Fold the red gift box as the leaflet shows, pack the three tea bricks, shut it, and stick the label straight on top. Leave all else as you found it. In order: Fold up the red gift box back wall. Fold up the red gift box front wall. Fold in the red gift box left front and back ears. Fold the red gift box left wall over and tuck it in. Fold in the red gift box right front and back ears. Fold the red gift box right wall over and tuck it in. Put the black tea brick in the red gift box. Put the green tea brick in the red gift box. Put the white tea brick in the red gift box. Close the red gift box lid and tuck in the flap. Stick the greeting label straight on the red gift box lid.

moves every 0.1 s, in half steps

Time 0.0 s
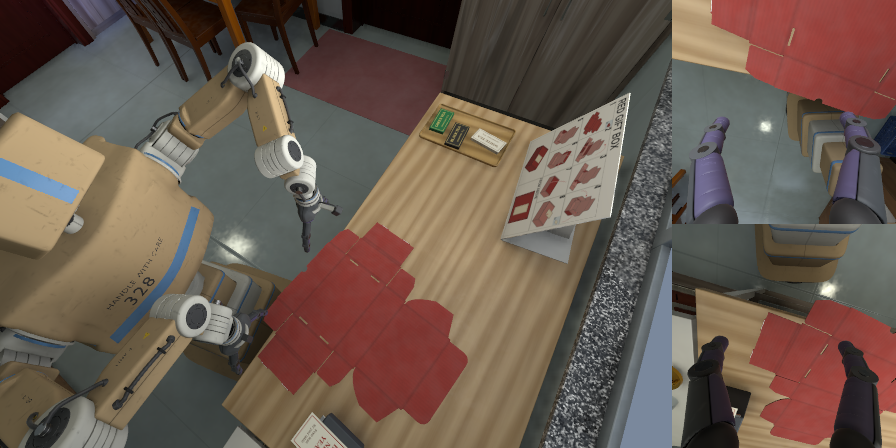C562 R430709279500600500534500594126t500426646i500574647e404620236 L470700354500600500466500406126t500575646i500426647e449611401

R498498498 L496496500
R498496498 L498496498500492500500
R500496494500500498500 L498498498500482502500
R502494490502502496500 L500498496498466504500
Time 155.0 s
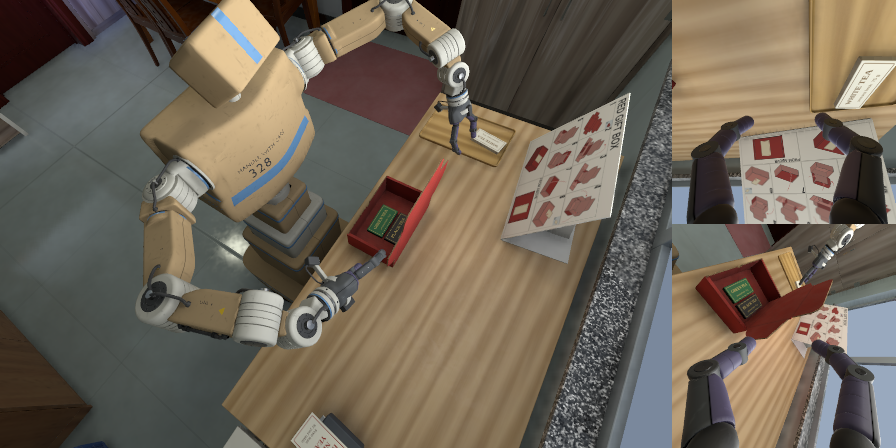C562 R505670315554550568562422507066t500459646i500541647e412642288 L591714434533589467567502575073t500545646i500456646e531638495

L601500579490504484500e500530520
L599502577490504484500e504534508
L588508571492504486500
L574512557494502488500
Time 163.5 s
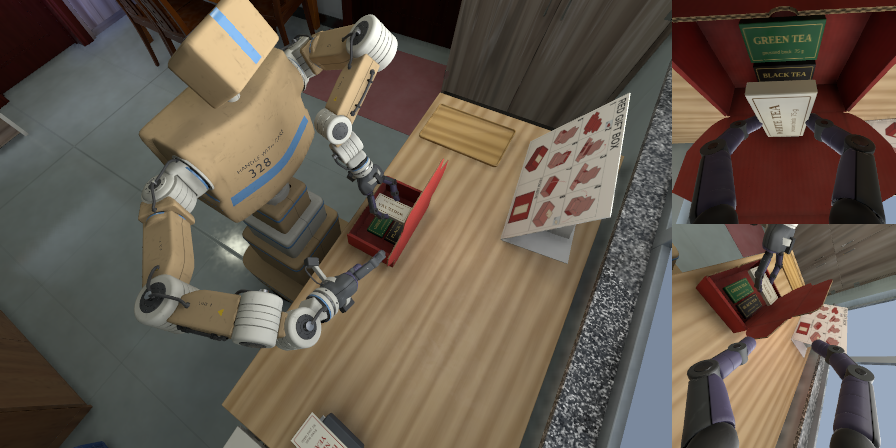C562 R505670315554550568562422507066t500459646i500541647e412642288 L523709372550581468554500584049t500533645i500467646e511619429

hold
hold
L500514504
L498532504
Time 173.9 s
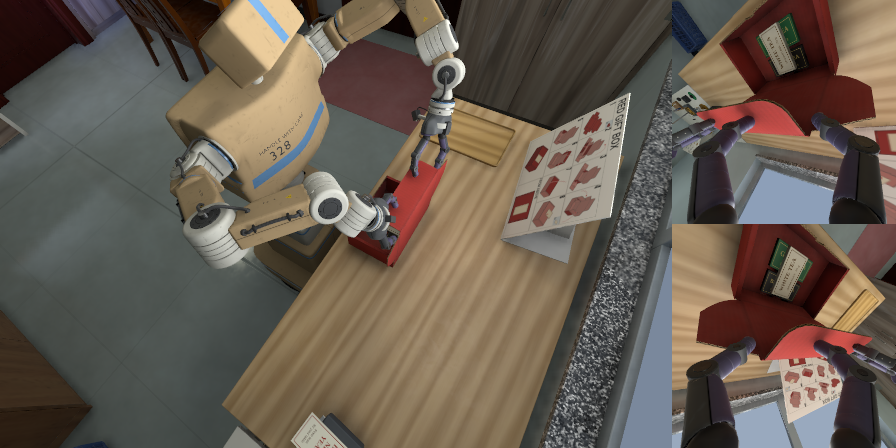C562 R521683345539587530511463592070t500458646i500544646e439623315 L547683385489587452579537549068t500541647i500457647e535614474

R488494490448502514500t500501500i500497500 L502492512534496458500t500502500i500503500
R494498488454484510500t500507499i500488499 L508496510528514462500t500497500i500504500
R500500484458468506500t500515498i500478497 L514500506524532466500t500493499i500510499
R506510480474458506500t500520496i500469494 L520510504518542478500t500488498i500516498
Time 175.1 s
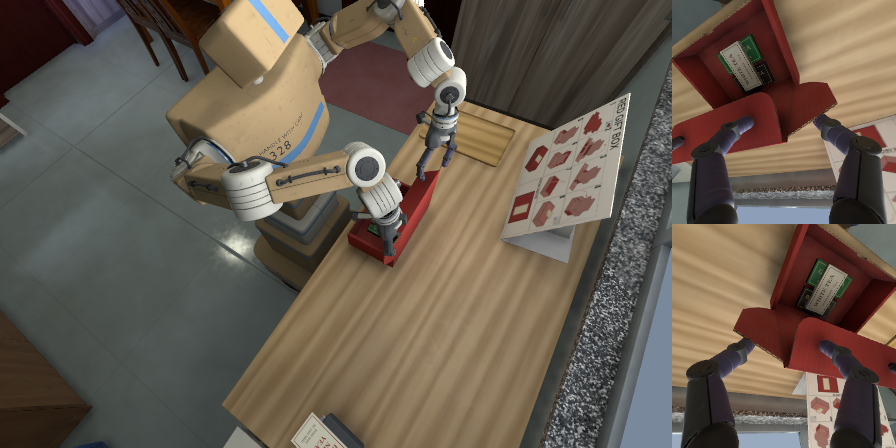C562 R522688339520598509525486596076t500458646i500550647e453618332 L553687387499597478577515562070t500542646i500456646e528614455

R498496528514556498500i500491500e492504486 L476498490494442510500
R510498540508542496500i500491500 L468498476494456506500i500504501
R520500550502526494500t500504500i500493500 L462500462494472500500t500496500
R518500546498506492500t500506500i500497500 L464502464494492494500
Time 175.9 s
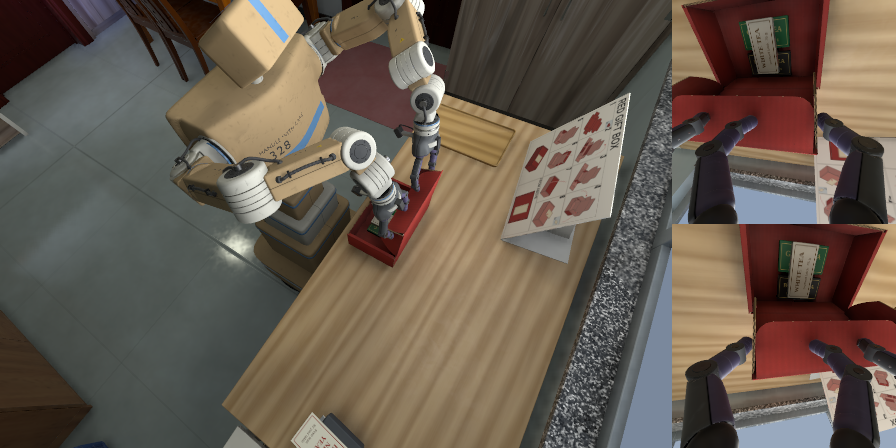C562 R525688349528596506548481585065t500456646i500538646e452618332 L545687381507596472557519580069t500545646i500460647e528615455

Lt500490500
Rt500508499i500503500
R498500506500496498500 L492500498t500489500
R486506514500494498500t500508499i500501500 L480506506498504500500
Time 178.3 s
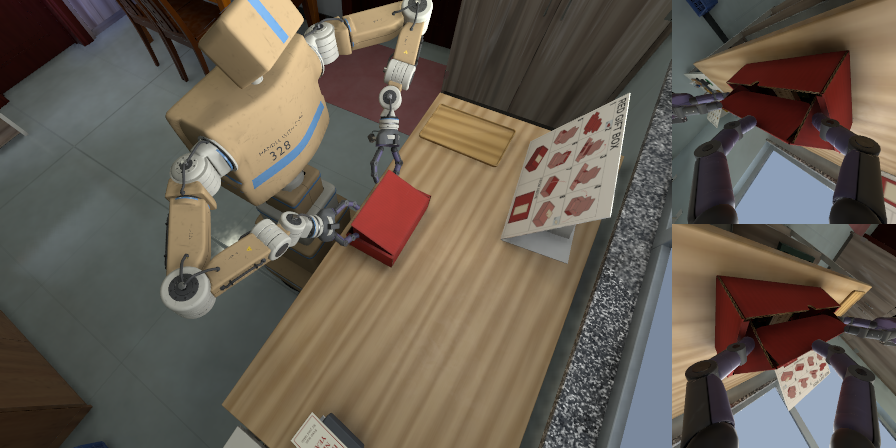C562 R497713362569560540507439579067t500458646i500541646e409658296 L522713401491560421570560538065t500540646i500459647e546653507

R510490498540522498500 L506488494484474538500
R516492504526530516500 L502490486504468532500t500491499e506486474
R520494510512534528500 L498492478522464524500t500492499e518452428
R518496514492524532500t500509500 L492496478534474504500t500493499
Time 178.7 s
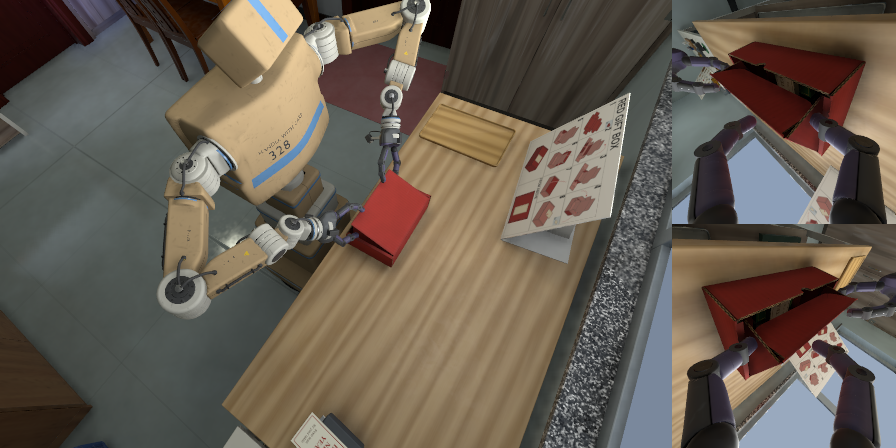C562 R499712361572560535529429564064t500460646i500541646e411657296 L525712399497561420547571552063t500539646i500459647e547652505

R514502516472510530500 L490500480538490486500t500493500
R510506516458496528500 L488502486542504474500t500493500
R508506516452490528500t500509500 L488504490544508468500e469404358
R502510510450490532500t500509500 L490508496548510466500t500493500e451412356
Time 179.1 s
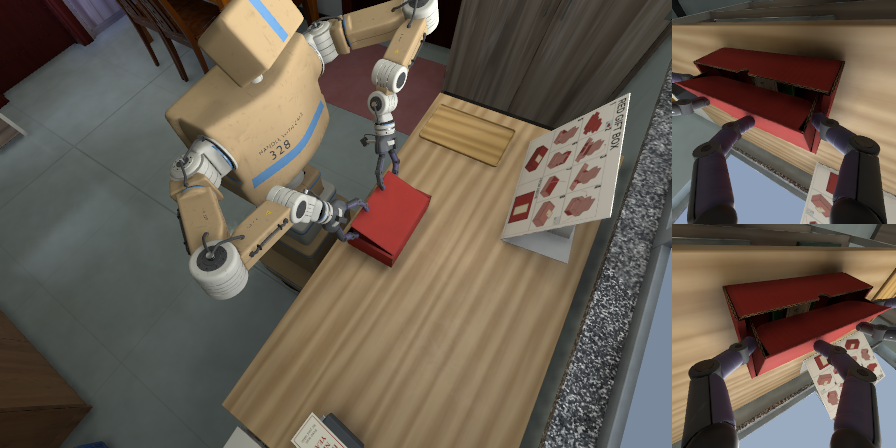C562 R501714362558580516542454578067t500460646i500543646e436641306 L524714397509581441555545570067t500540646i500457647e546633479

R498512502450492534500i500497501 L494512502550508470500e441432370
R496514496452492536500t500506499i500496501 L500514506552506472500t500495499i500504500e433448378
R494514494456494536500t500504499i500495500e575456605 L504514510550504474500
R492510494462496532500t500500499i500496500e557462594 L504510512542502478500t500500499i500505500
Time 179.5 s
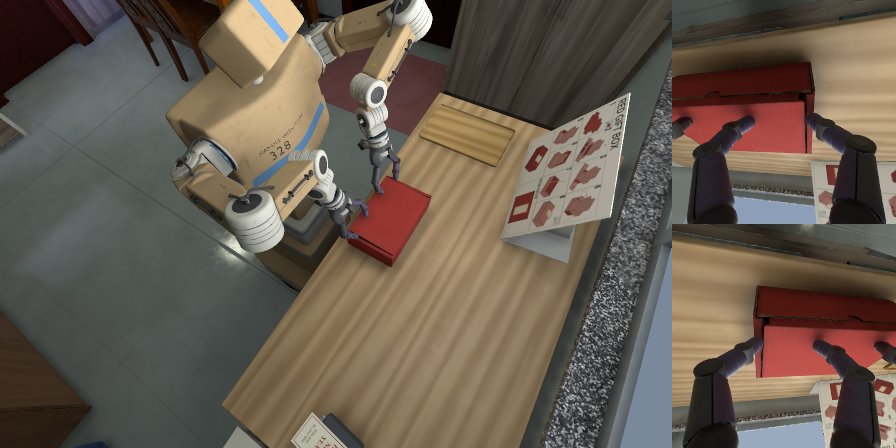C562 R499718361537593490544492590058t500467646i500542647e454629325 L525718399524593471564507576060t500534646i500458647e533622455

R492506494472498524500t500493500e537470576 L502506510532502484500t500506500
R494504496484498514500t500492500e520482544 L500502506518502490500t500507501
Ri500498500 Li500501500
hold
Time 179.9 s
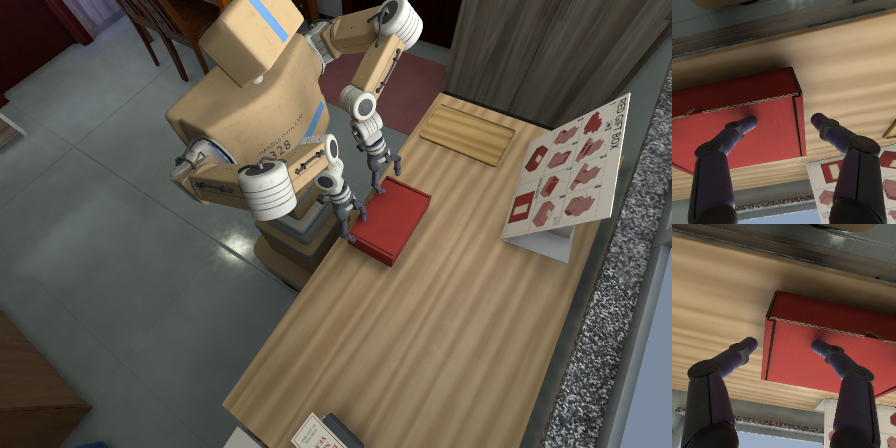C562 R498719360527594479543508590064t500460646i500540647e458624336 L525719401531594485565491575064t500541646i500461647e527621447

hold
R498482500i500499500 L498494502i500499500
R496464498t500506500i500493500e484472502 L498488502
R494452492500494498500t500512500i500488500e470462492 L498482500
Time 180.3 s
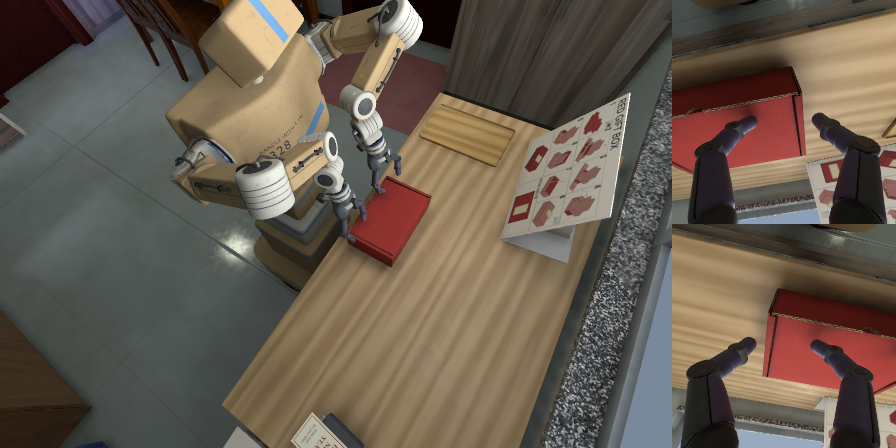C562 R498716359527594479543508590062t500460646i500539647e457621336 L525718401531594485565491576065t500541646i500460647e527620447

R486452478500484496500t500512500i500488500 L498476502i500499500
R468464442498462490500t500512500i500488500 L498474500i500499500
R453482410498446484500t500511500i500488500 L498474500t500494500i500506500
R451492388494448484500t500506499i500490498 L498472500t500488500i500512500
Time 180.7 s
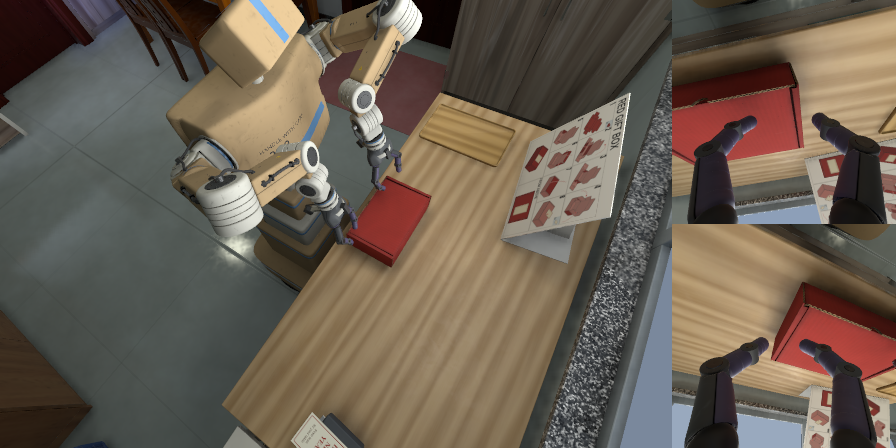C562 R493709348537592486520507598032t500476646i500524647e441618320 L525713401531594484565491575064t500540646i500461647e526618449

R467496382490460484500t500503500i500496500 L500472500502498500500t500488500i500512500
R499510382488470484500t500507498i500490497e385564417 L510472506502496502500t500488500i500512500
R529526382488476482500t500516494i500478491e412574441 L520472508502494506500t500495499i500506499
R543536380486478480500t500503500i500495499 L530470512502492508500t500486496i500520494
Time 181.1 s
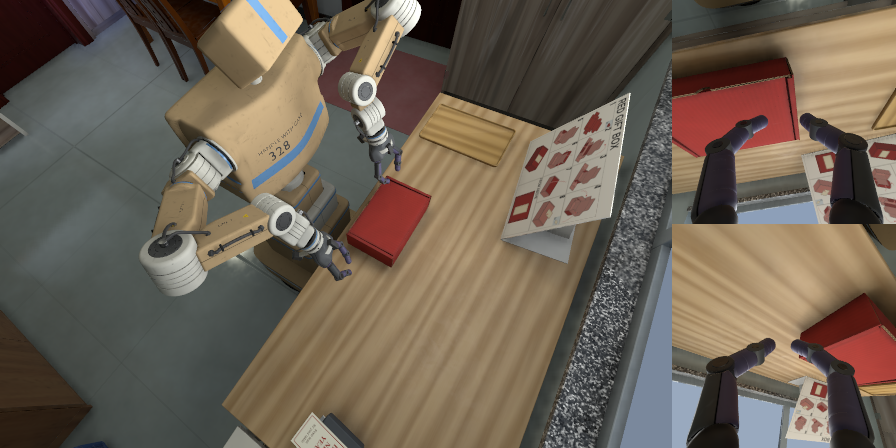C562 R492711324550586491498512599010t500485643i500512643e417630302 L527708401530595486563492577036t500526646i500474646e527615453

R545540378484480478500t500495502i500508503 L536470514502490510500t500495499i500506499
R541542376482478476500t500491504 L542468514502488510500t500488496i500516495
R539540376478476476500 L546468516502486510500t500505502i500493503
R531538372474474474500i500503501 L546468516504486512500t500505502
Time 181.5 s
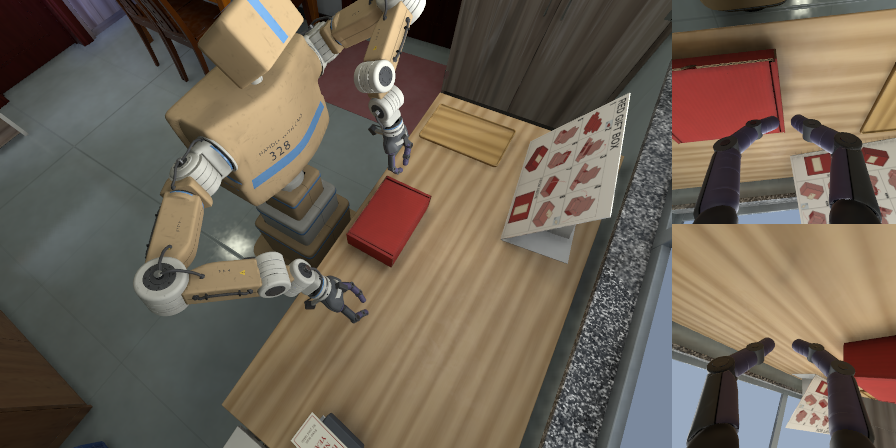C562 R501720299564576490485525596021t500481646i500518646e406645296 L535702404524597490557495582013t500516643i500487643e530613460

R519534374468472472500 L546468516504486512500
R495526374458468470500 L548468516502486512500
R471514380448464470500 L546468516502484512500
R441498398438462474500 L542468516502484512500
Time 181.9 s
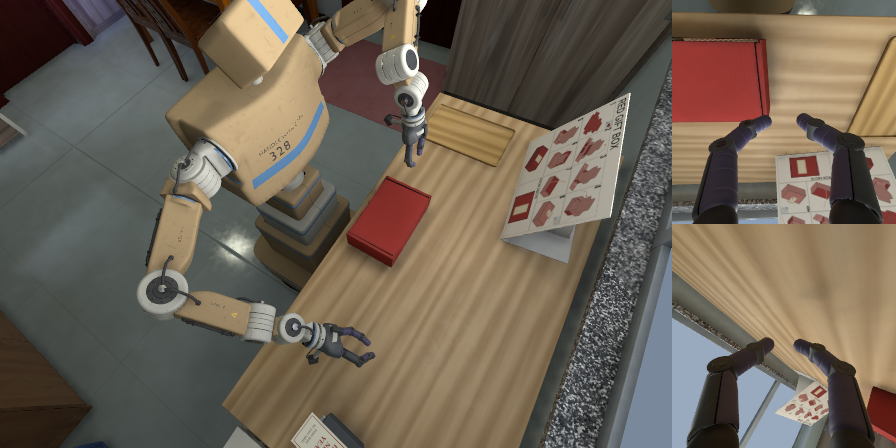C562 R501726272579560488472553580022t500480646i500519647e398655296 L545696406515599494549498587029t500523646i500477646e531613464

R415482423434464478500 L536470514502486510500
R390468447432464484500 L534474514502490508500
R380460467434466488500e396514527 L528478512502492506500
R382456481438470492500 L524482510
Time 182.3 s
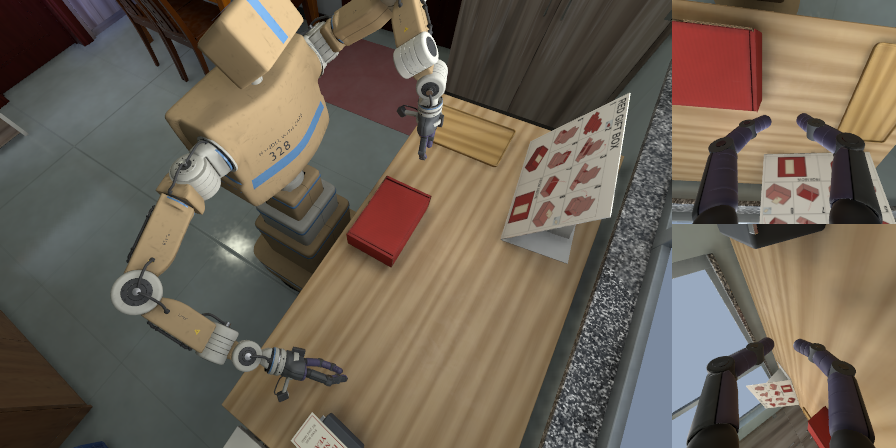C562 R481721260588544485464585540022t500480646i500519647e379659299 L552691409509599496542500591029t500523646i500477646e531612464

R394458491446476496500 L518486508500496502500
R422464499460482496500 L514488506
R450474504476488498500 L510492506
R476486504488492500500
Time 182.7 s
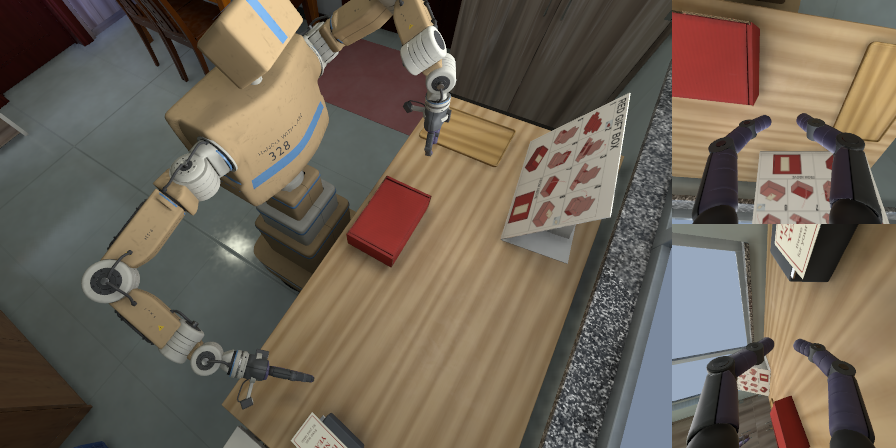C562 R464714258591538484463593508022t500480646i500519647e364659305 L555689410508600496540500591029t500523646i500477646e531612464

hold
hold
hold
hold
hold
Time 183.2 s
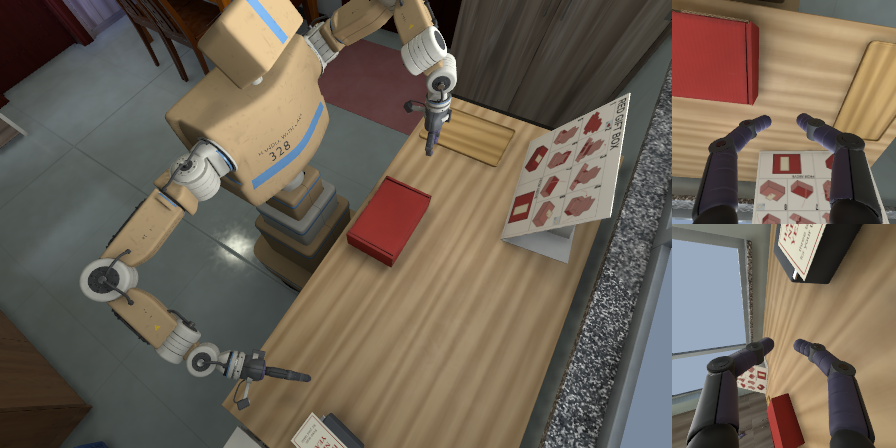C562 R463714258591537485463593506022t500480646i500519647e363658306 L555689410508600496540500591029t500523646i500477646e530612464

R502496502 L500498504
R502494502 L500498506
R502494504 L500498506
hold
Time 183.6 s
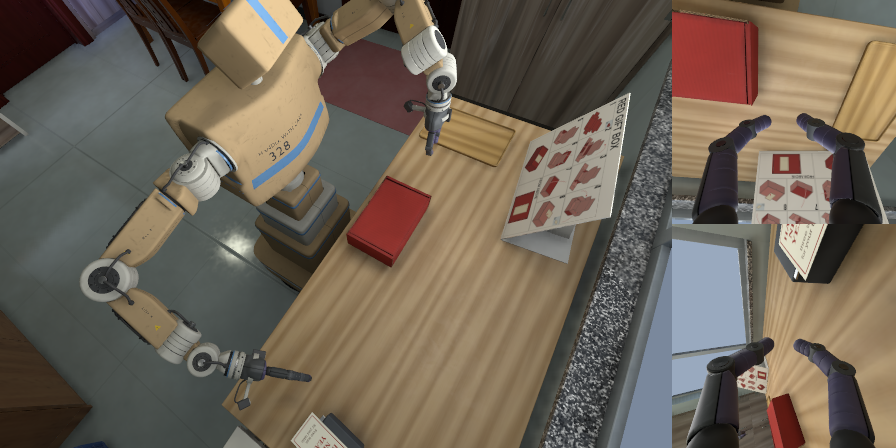C562 R463713258591538485463593506022t500480646i500519647e364658306 L555689410508600496540500591029t500523646i500477646e531612464

hold
hold
B499497500
B498487500
B495473500
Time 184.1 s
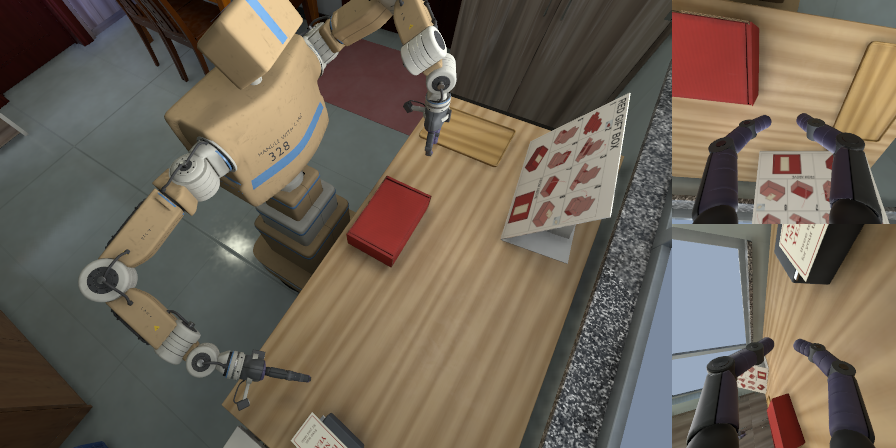C562 R462713257591538485463593506022t500480646i500519647e362658304 L555689409508600496540500591029t500523646i500477646e529612463

B493461500
B492453499
B491449499
L500498502 B491452500
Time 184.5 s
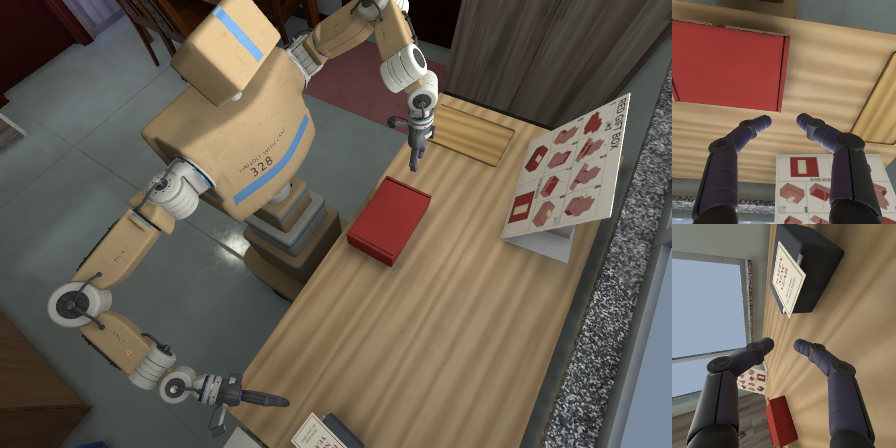C562 R449714243591537485463593506022t500480646i500519647e350658291 L541689394508600496541500591029t500523646i500477646e517612449

B492460500
B495470499
B497485499
hold
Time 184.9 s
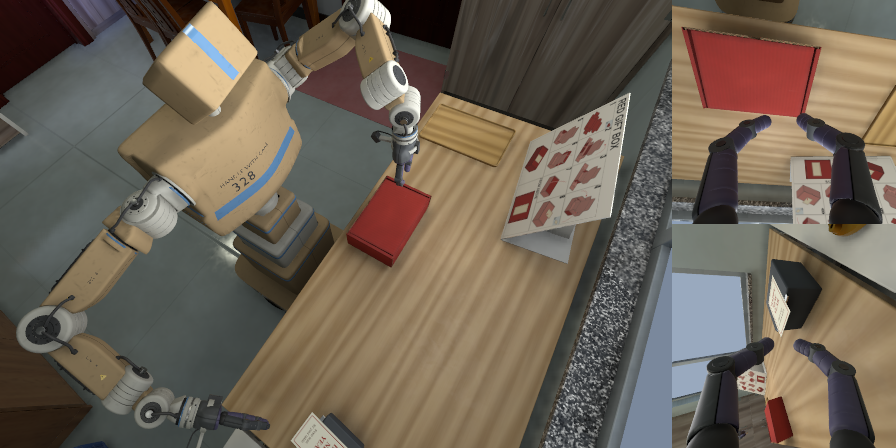C562 R440714233591537485463593506022t500480646i500519647e341658282 L533688385509600497541500591029t500523646i500477646e508612440

hold
hold
hold
hold
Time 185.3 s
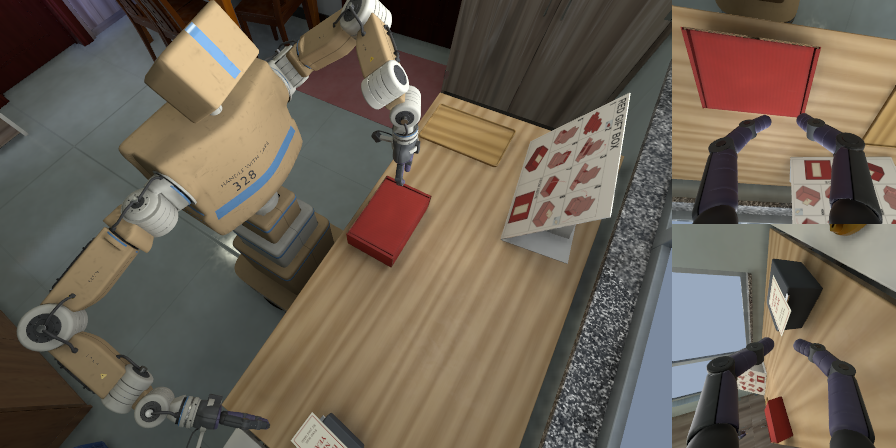C562 R440713234591537485463593506022t500480646i500519647e341658282 L533689385508600496541500591029t500523646i500477646e508612440

hold
hold
hold
hold
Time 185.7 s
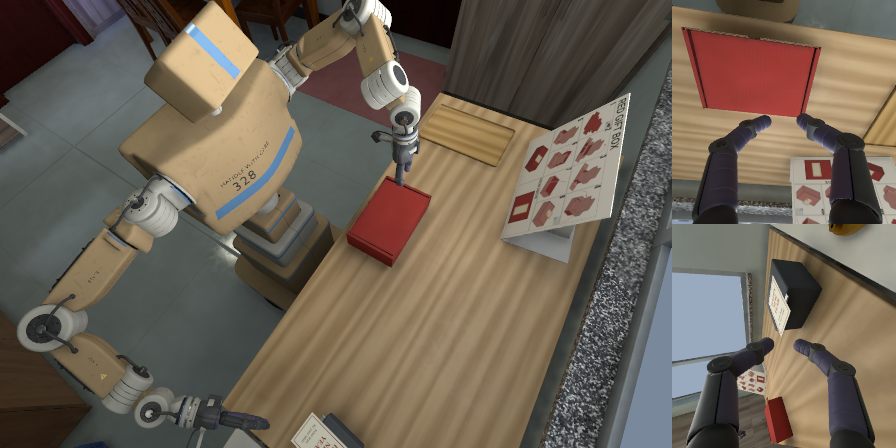C562 R440713234591538485463593506022t500480646i500519647e341658282 L533689385508600496541500591029t500523646i500477646e508612440

hold
R514506500498500490500
R530518496496500480500
R548532492494500468500
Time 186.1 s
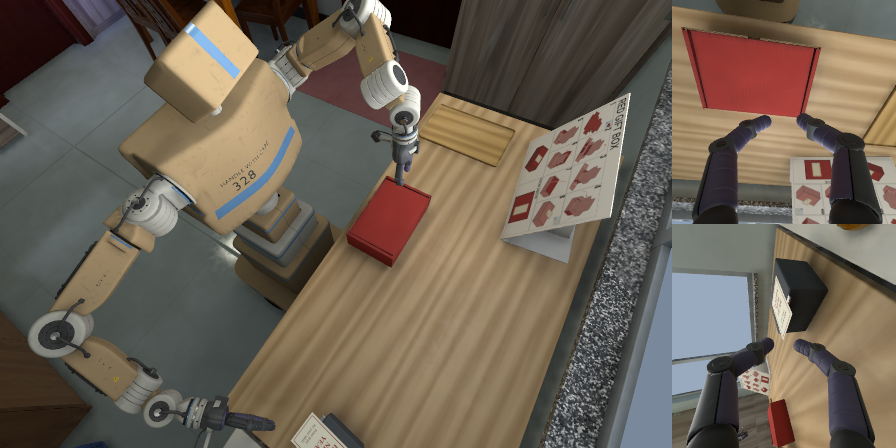C562 R445716233594529484471596505022t500480646i500519647e346660279 L533689386508600496541500591029t500523646i500477646e508612440

R554536492492500464500
R552530500494500470500
R542516504498500480500
R538504500
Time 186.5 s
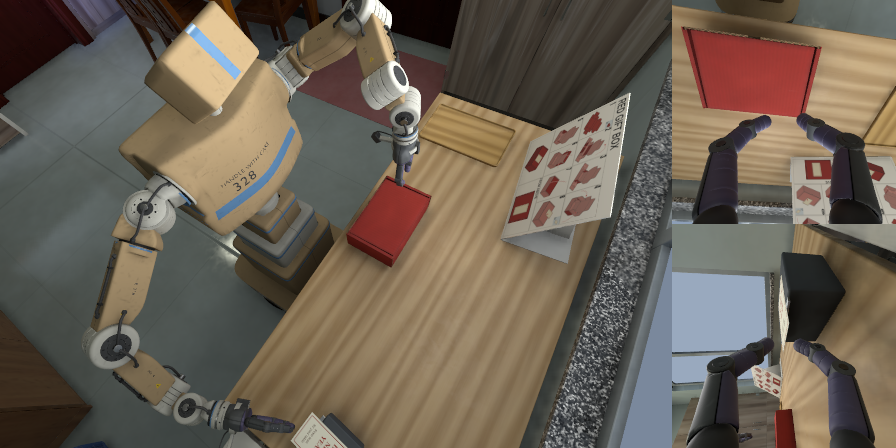C562 R455722232598512485489599502022t500480646i500519647e364672275 L533689385508600496541500591029t500523646i500477646e508612440

R536502498498502496500
R534500498
R530500498t500505500i500495500
R518498498
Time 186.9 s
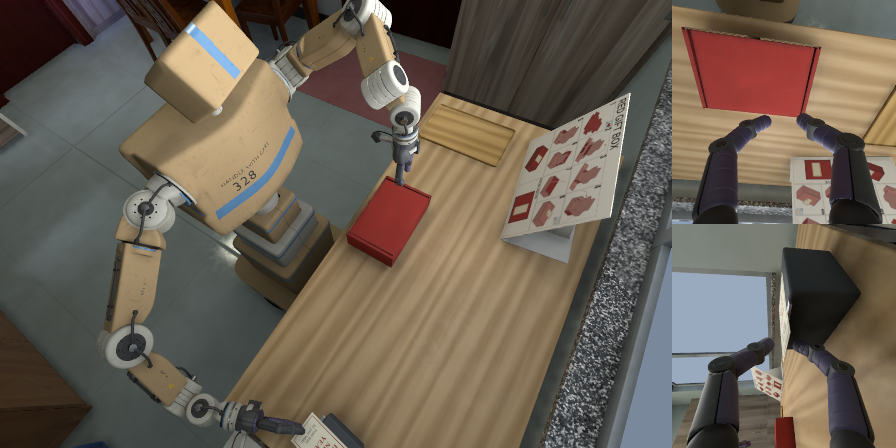C562 R461722231598510484490599502018t500483646i500517647e369676275 L533689385508600496541500591029t500523646i500477646e508612440

Rt500505500i500495500
Rt500505500i500495500
Rt500505500i500495500
Rt500505500i500495500
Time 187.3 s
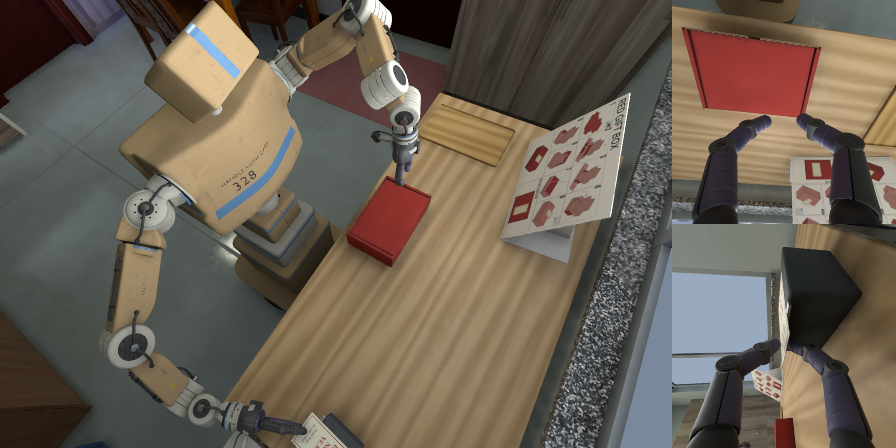C562 R462722230598511484490599502006t500489646i500511647e370676275 L533689385508600496541500591029t500523646i500477646e508612440

Rt500505500i500495500
Rt500505500i500495500
Rt500504500i500495500
Rt500507497i500488495
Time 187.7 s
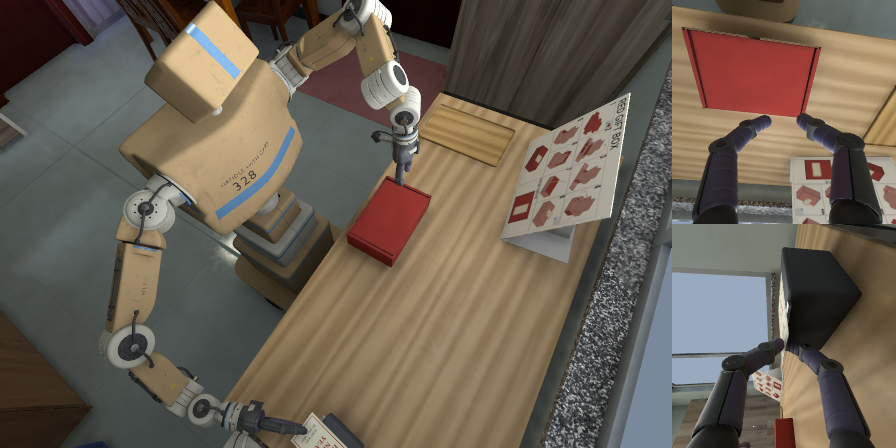C562 R462722230598511484489599502000t500493647i500508647e370676275 L533689385508600496541500591029t500523646i500477646e508612440

Rt500517490i500474484
Rt500526482i500463472
Rt500526483i500462472
R496494506
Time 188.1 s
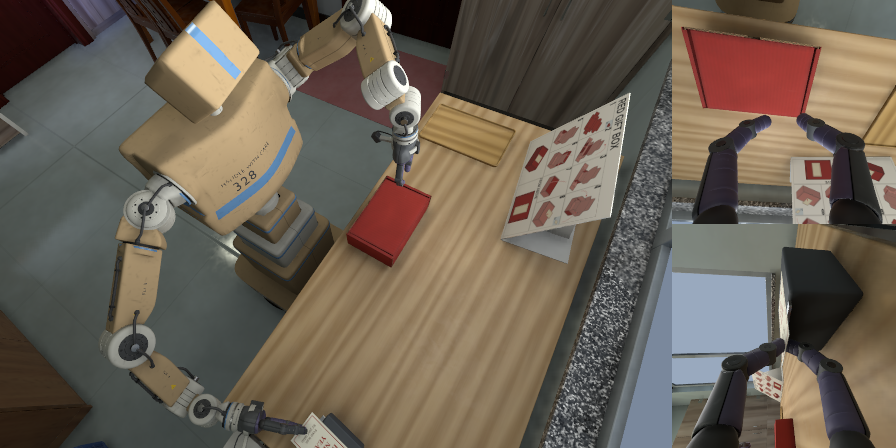C562 R462722230598511484490599501000t500495645i500506646e370676275 L533689385508600496541500591029t500523646i500477646e508612440

R488484512
R478474520
R466466528
R464466532
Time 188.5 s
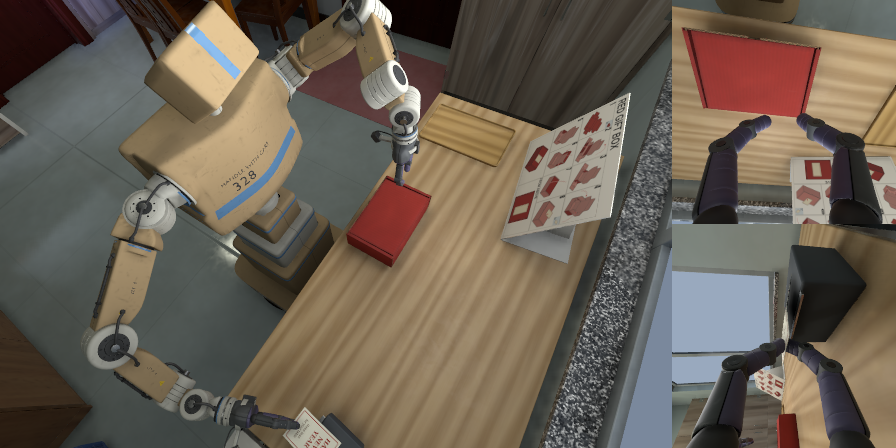C562 R457718234598511483489599501000t500495645i500506646e364671274 L533688386508600496541500591029t500523646i500477646e508612440

R462468534
R466466534500498498500
R476456532496496494500
R492444532488490488500
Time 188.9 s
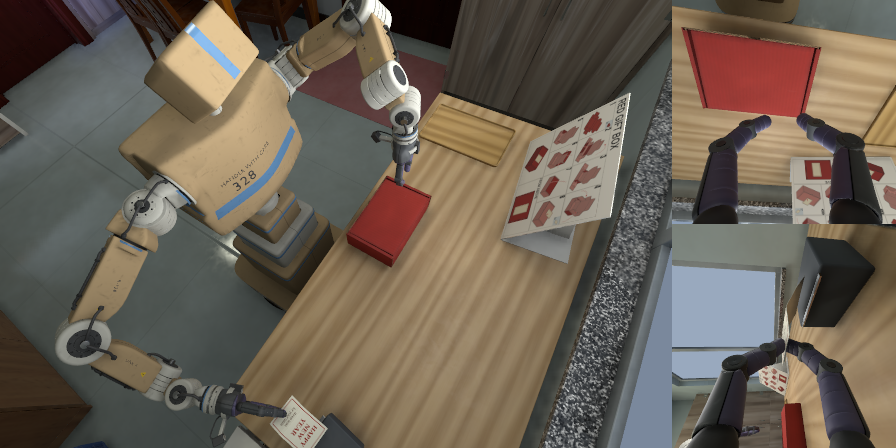C562 R451710240598508484492600499000t500495645i500505646e353665276 L533689385508600496541500591029t500523646i500477646e508612440

R514424538476484478500
R530406544466478466500
R542394552458472460500
R544394556456470458500
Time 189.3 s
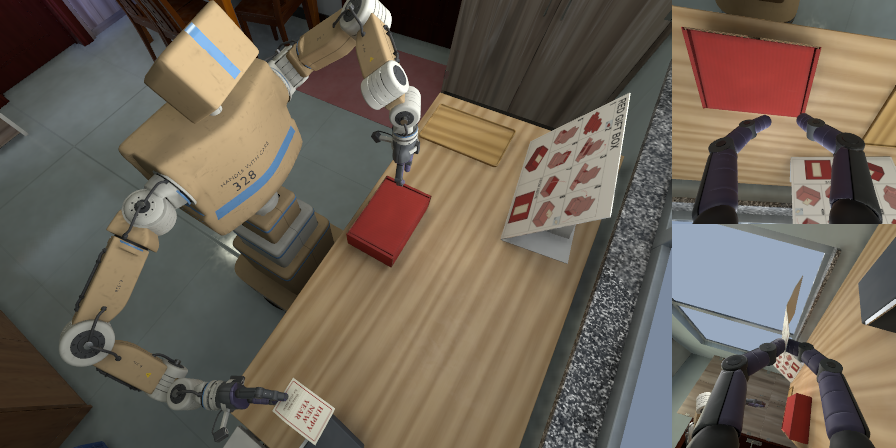C562 R458691249599483502516596476000t500495645i500506646e356665276 L533689385508600496541500591029t500523646i500477646e508612440

R546392564456470458500
R548394568456470458500
R549394572456470460500e564524492
R549398574458472462500e568518494
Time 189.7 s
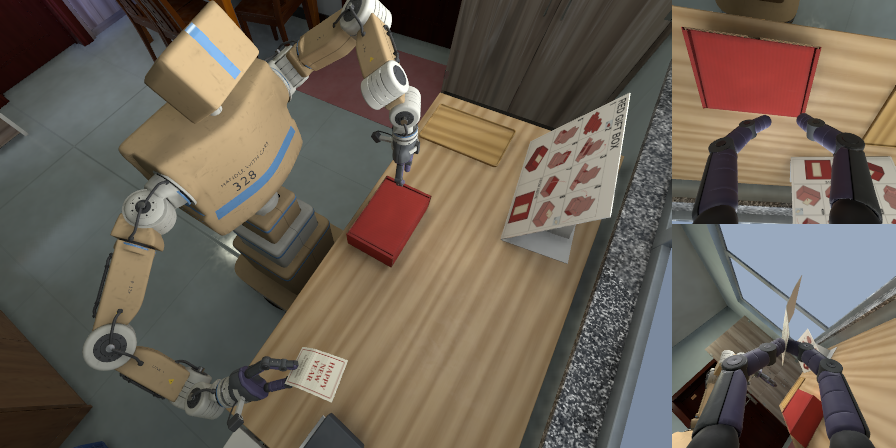C562 R467670263587462530548576456000t500495645i500506646e367669274 L533689385508600496541500591029t500523646i500477646e508612440

R547404578462474466500
R551408586462474470500
R551420596468476478500
R549434602474480488500
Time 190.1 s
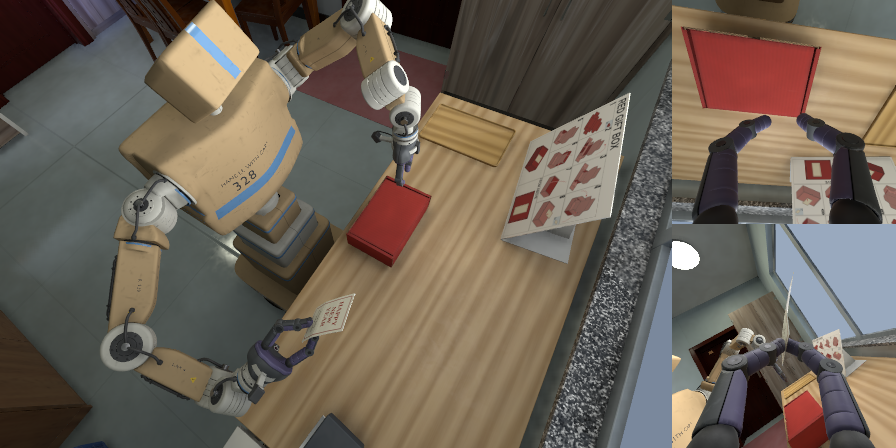C562 R477653281572456554569553451000t500495645i500506646e379667272 L533689385508600496541500591029t500523646i500477646e508612440

R547456616484486502500
R541484622496494516500
R535514626508500532500e490450498
R529540622518506546500
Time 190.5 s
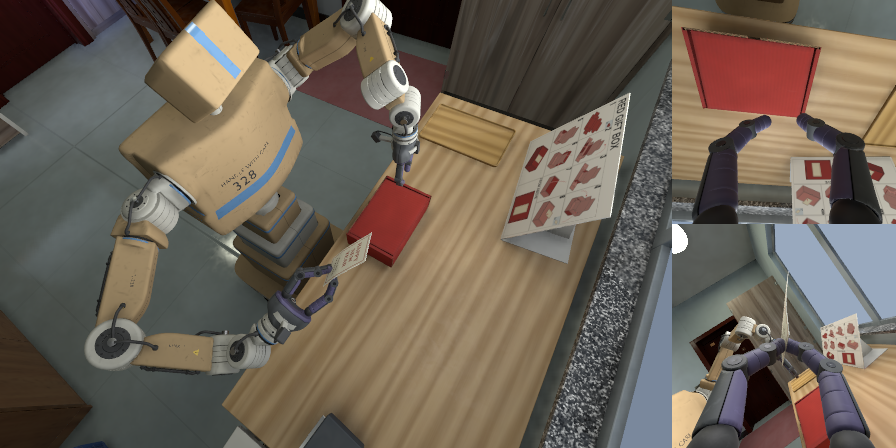C562 R486652306575466557564562454000t500495645i500506646e381656271 L533689386508600496541500591029t500523646i500477646e508611440

R523562614526510556500
R517574612530514562500
R513582606534516564500
R513586602536518566500
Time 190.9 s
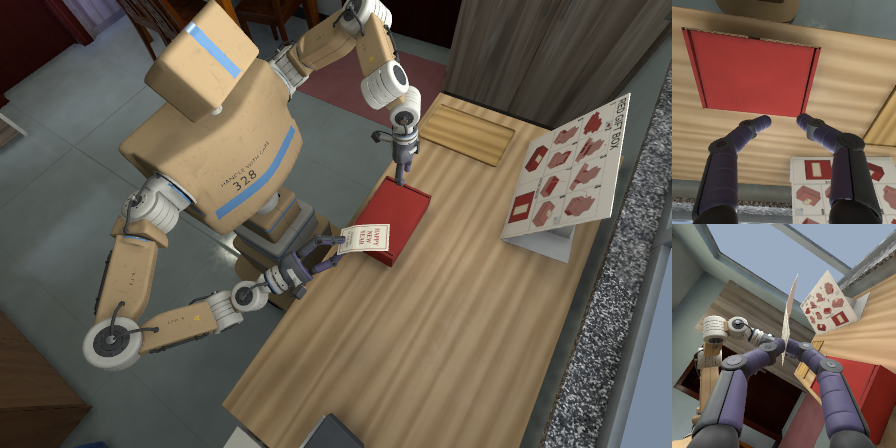C562 R491668327589489544527590467000t500495645i500506646e382654271 L533689385508600496541500591029t500523646i500477646e508611440

R515586602540520566500
R517580600538520562500
R525572606538522554500
R533560608532524544500e646494557
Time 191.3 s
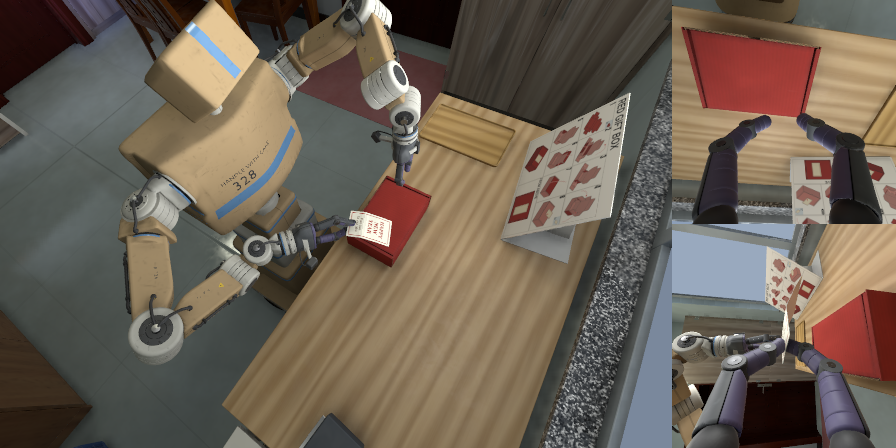C562 R496684348593516532485599493000t500495645i500506646e401655275 L533689385508600496541500591029t500523646i500477646e508611440

R539538608522524526500e649506575
R539518598510520508500e627528583
R521514574502514502500
R504518546500508502500
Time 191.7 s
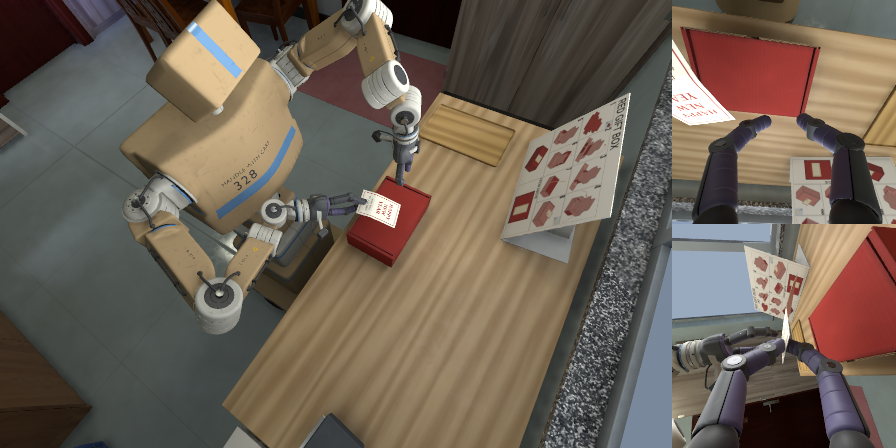C562 R502690365595522522477597502000t500495645i500506646e427660290 L533689386508600496541500591029t500523646i500477646e508612440

R494512520
R496506506500502500500
hold
hold
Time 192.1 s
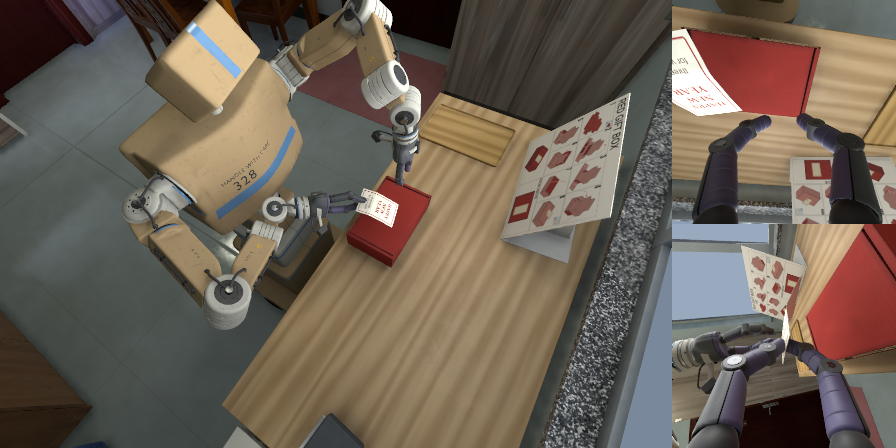C562 R502691367595523521476597502000t500495645i500506646e429663293 L533689386508600496541500591029t500523646i500477646e508612440

hold
hold
R494498500
R492500498 L496498498
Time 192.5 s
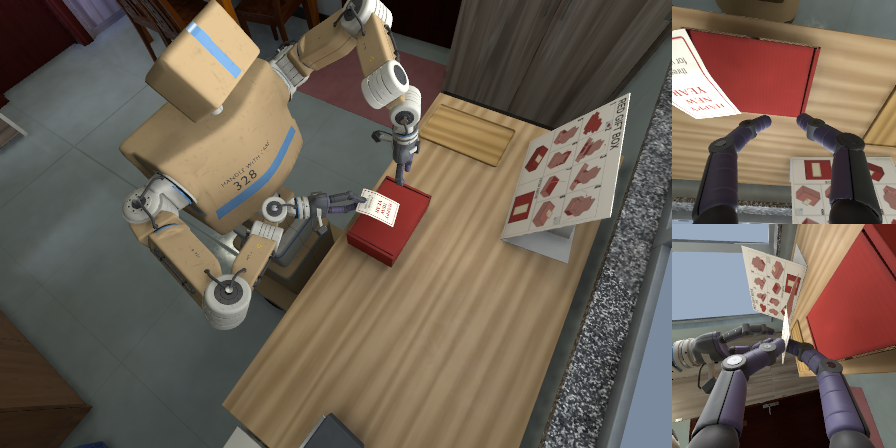C562 R502691366595523521476597502000t500495645i500506646e429663293 L533689386508600496541500591029t500523646i500477646e508612440

hold
hold
hold
hold
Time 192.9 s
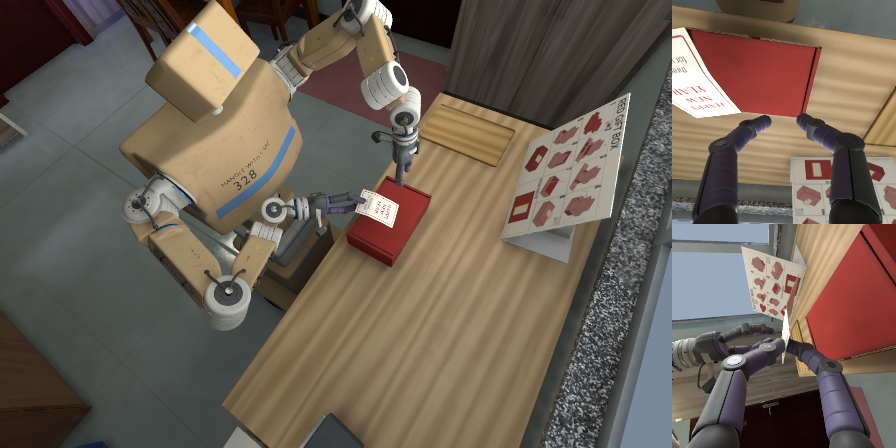C562 R502691366595523521476597502000t500495645i500506646e429664293 L533689385508600496541500591029t500523646i500477646e508612439

B499504496
B498516486
B497531472
B496545459
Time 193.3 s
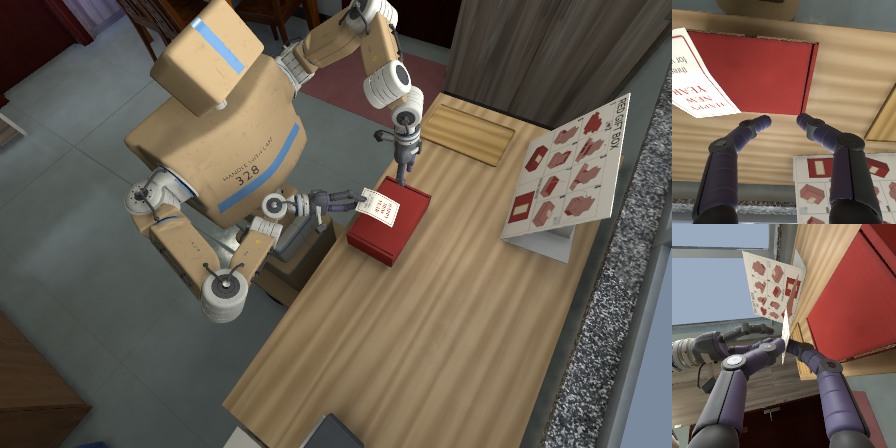C562 R503691368596522516477597504000t500495645i500506646e427664298 L535689386508600496546500589029t500523646i500477646e512612441

B495555450
B494558447
B494559446
B495553451
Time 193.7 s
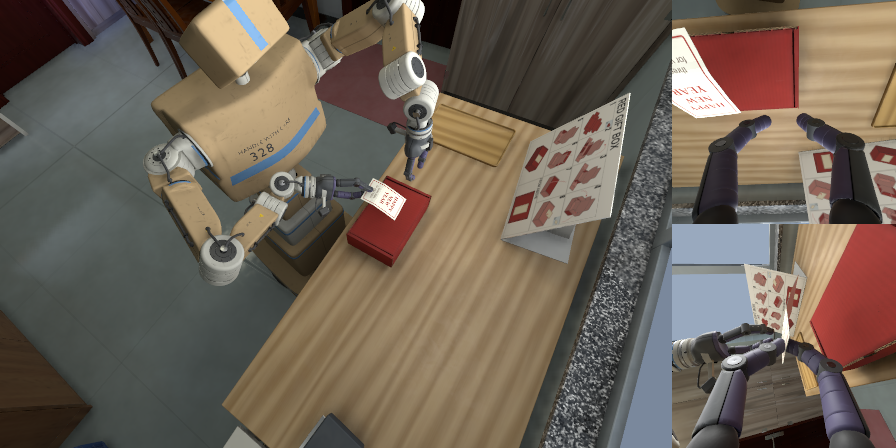C562 R508691376597523501477597507000t500495645i500506646e422664317 L542689389507600494558500581029t500523646i500477646e527612446

B496542462
B496529475
B498513489
hold
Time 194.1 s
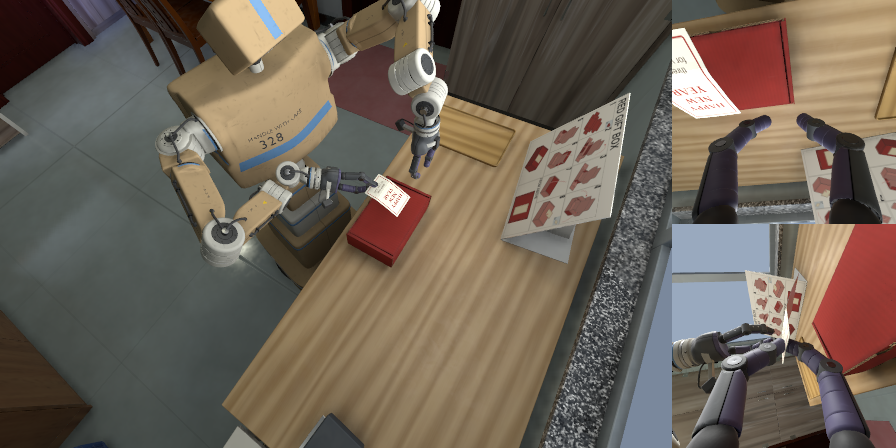C562 R510691379597523495478597508000t500495645i500506646e420664327 L545689389507600494563500578029t500523646i500477646e535612448

hold
hold
hold
hold
